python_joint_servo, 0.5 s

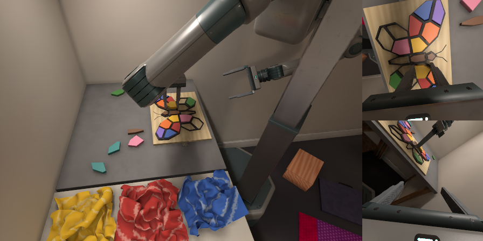R joints -46 23 -25 116 118 -1 13, 233 -86 56, 74 54 -41, 65 -39 66, 128. L joints 31 47 -73 117 44 -85 25, 378 244 37, -3 3 -100, 67 74 0, 51. Torso joints 926. Base. Camera -126 853 691, 42 -59 -69, -78 -62 5
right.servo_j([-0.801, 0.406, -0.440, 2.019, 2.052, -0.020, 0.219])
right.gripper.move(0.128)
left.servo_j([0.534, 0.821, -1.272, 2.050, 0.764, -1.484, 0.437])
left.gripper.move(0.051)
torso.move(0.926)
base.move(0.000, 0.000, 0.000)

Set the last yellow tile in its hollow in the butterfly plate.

left.servo_j([0.515, 0.805, -1.279, 2.000, 0.742, -1.447, 0.427])
left.gripper.move(0.045)
